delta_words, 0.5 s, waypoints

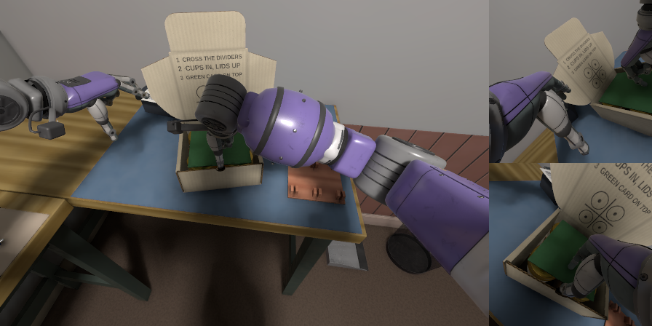R -62 404 382, 1 99 -10, -13 10 99, 20, tips 15 23 124, 15 71 126, 6 44 74, -10 40 66. L -260 296 409, 13 91 39, -43 41 -81, 96, tips 15 12 123, 23 -106 124, 6 -97 126, -10 -40 66. Base. Camera 494, 0 75 67, 100 0 0

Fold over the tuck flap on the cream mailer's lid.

R up 21 away 1 tipaway 5 ccw 1 tipleft 1 open 1t500500500i500500500m500500499r500500499 L right 16 up 7 away 7 tipaway 2 ccw 1 tipright 2 close 2t500496501i500505501m500497500r500500500 B500500500
